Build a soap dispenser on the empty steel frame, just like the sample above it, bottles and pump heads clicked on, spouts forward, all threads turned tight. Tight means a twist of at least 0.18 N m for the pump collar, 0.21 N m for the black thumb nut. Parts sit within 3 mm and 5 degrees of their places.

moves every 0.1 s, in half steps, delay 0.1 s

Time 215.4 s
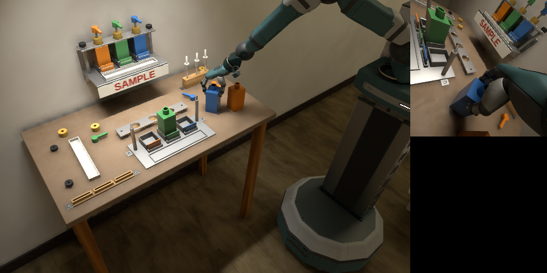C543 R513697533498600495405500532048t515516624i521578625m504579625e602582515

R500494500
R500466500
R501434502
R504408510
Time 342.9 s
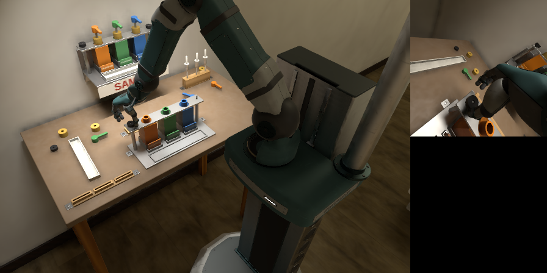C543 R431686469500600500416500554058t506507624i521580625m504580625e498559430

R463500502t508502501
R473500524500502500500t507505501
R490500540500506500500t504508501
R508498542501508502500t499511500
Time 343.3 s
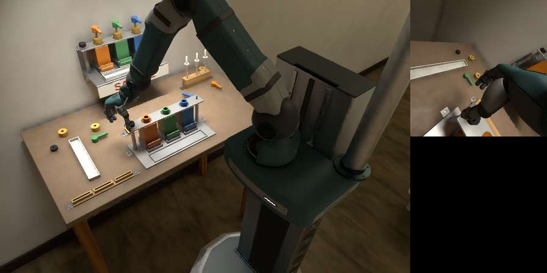C543 R425686470501600500415501553064t520501624i521580625m504580625e495561430

R525500536501508502500t493511500
R535500521500506500500t488510500
R539502501
R532506475502496499500t486492501
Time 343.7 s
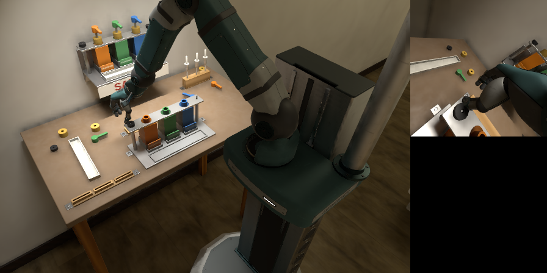C543 R430685476500600500419500559041t525524623i521580625m504580625e497561433

R513506454502492499500t485487501
R492504450500490500500t491485501
R474502460500490500500t499486501
R465500479500492500500t505493501
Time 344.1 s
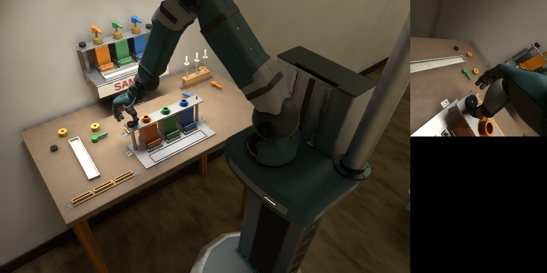C543 R431685469500600500416500554055t502510623i521580625m504580625e498559430

R462500503t509499501
R470500524498502501500t511505501
R484500541498506501500t509511501
R495500541500506500500t502514500
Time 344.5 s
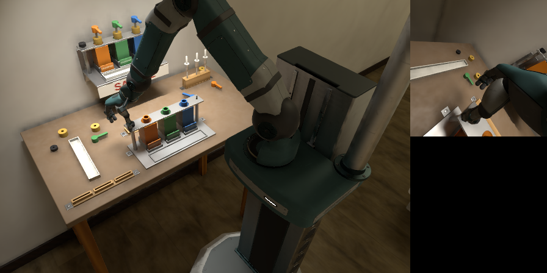C543 R425686469500600500415501553066t518499624i521580625m504580625e495561430

Rt494515500
R501500509501500502500t492513500
Rt488509500
Rt487503500
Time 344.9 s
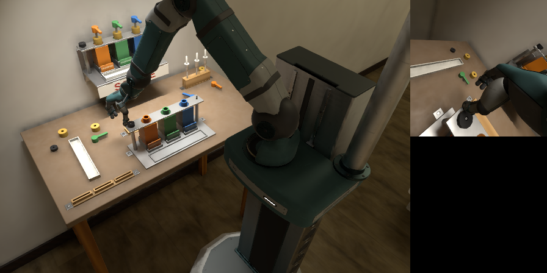C543 R425685474500600500417500556049t523516624i521580625m504580625e495562432

Rt487500500
Rt490497500
R513500506500502500500t495496500
R529500515500506500500t499495500
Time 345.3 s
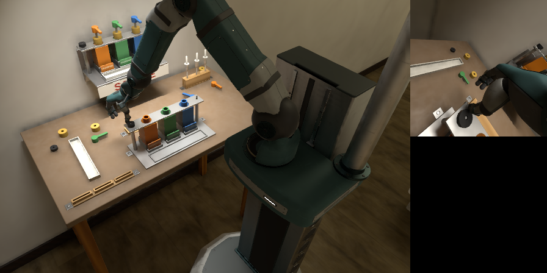C543 R426686474500600500417500556047t510518624i521580625m504580625e495562432

R538500507t501493500
R537498491t504495500
R522500472500498500500t506499501
R506500461500494500500
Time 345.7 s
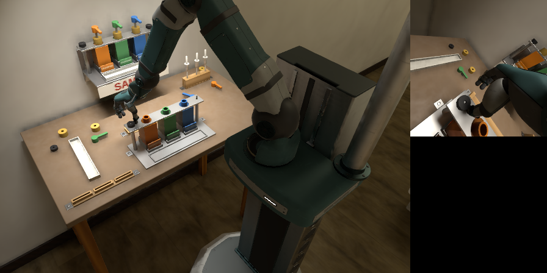C543 R433685474500600500418500558053t511512624i521580625m504580625e498560432

R484500463500492500500t505501501
R467500471500492500500t505503500
R459500491500494500500t506505500
R460500511t505507500
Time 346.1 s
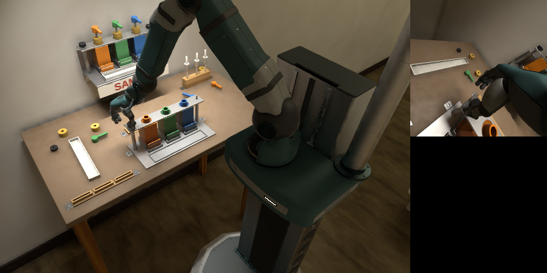C543 R429685467500600500415500553056t515509625i521580625m504580625e497559429

R476500530500502500500t501507500
R495500541500506500500
R515498538500508500500t496503500
R532500527500508500500t495499500
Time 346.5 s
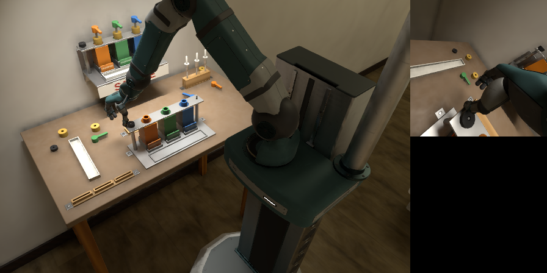C543 R425685473500600500416500555047t521518624i521580625m504580625e495562431

R540502507500506500500t494496500
R539502487t494493500
R524502468500498500500t497490500
R510502456500494500500t501487500
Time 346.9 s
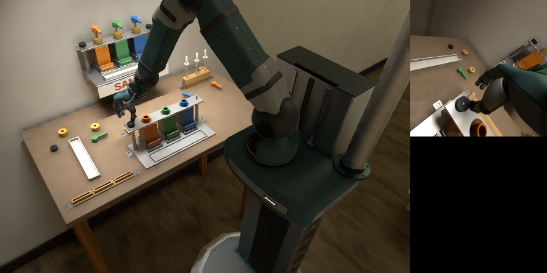C543 R432685474500600500418500558043t511522623i521580625m504580625e498560432

R511500457507484496500t504489500
R520500464513474491500t509493501
R518500476518470491500t505500501
R507498488518470491500t502503501
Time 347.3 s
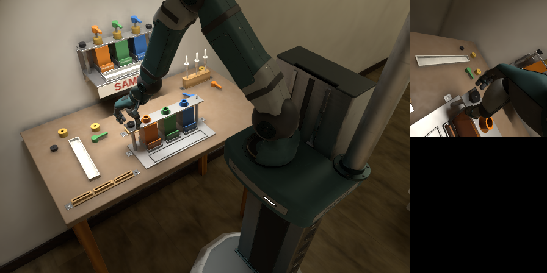C543 R435685466503600507411500545056t514509624i521580625m504580625e499557429

R501500494519470493500t501504500
R500502496522470493500t500503500
R500502496522470493500
R501502494522472493500
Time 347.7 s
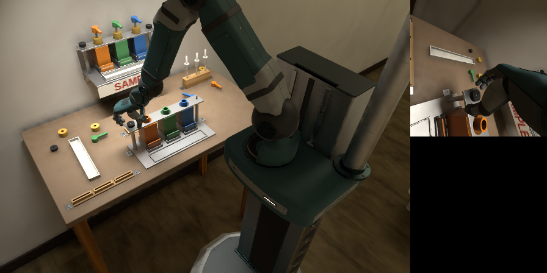C543 R436685466506597524403500524052t515513624i521580625m504580625e499557427

R500502496515482498500
hold
hold
R500500500500500500500
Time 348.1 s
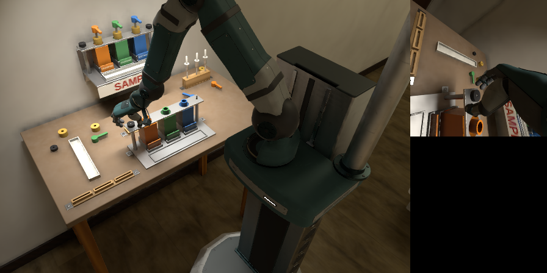C543 R436685466504595532401500513052t515513624i521580625m504580625e499557427

Rt500503500i500497500m500496500
Rt500505500i500495500m500495500
Rm500495500
Rt500504500i500495500m500495500
Rt500504500i500496500m500495500
